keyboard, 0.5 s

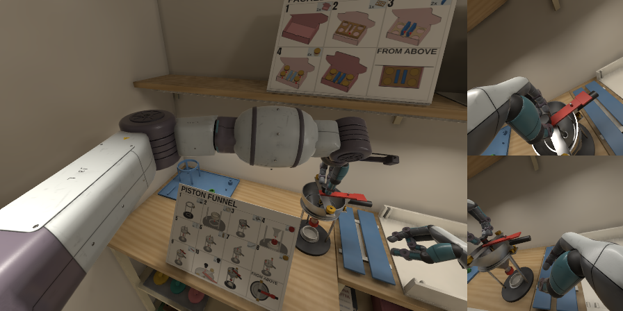R 492 520 330, -68 65 35, 46 0 89, 10, tips 21 37 153, 23 80 154, 8 54 93. L 319 409 477, 2 100 0, -30 1 -95, 28, tips 22 -34 153, 30 -82 154, 6 -83 154. Base. Camera 696, 0 52 85, 100 0 0

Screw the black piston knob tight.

L> w1 q35 j1 index 0 -1 0
